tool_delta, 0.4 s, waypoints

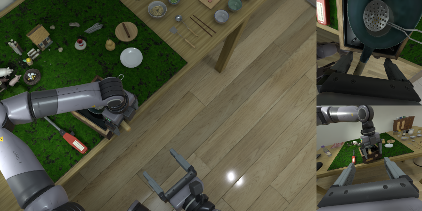R 10 887 117, -63 26 73, 76 1 65, 85. L -102 985 277, 7 100 -6, 54 1 84, 91. Camera 1058, 0 95 31, 100 0 0

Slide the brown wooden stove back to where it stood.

R500500500500500500500 L520498498501499502500
